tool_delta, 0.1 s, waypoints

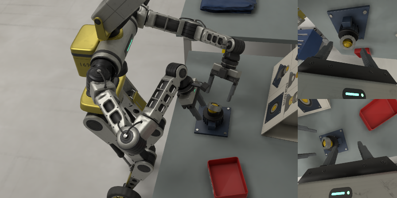R 79 1136 969, 39 91 -12, -29 0 -96, 62. L 164 1187 1092, -35 80 -49, 82 1 -57, 86. Base. Camera 1315, -8 73 68, 99 11 0

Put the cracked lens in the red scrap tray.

R500501500500501500500 L500500509499501499500 B500500500
